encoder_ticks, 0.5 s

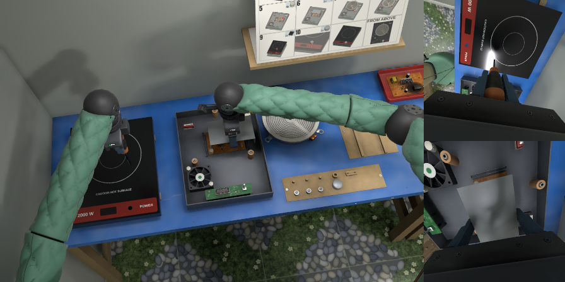R joints 65 12 -77 82 -115 93 -16, 802 126 95, 0 -1 -100, 99 -13 0, 87. L joints 60 62 -56 100 77 -99 116, 772 469 246, 0 0 -100, 99 -12 0, 29. Torso joints 767. Base. Camera 105 317 1415, 46 -8 -89, -26 -96 -5
2791,2186,1167,2980,737,3108,1862,87,2733,2751,1407,3186,2927,924,3368,29,767,0,0,2048

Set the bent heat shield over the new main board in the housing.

2790,2162,1160,2943,729,3091,1852,77,2734,2751,1407,3187,2927,924,3369,0,768,0,0,2048
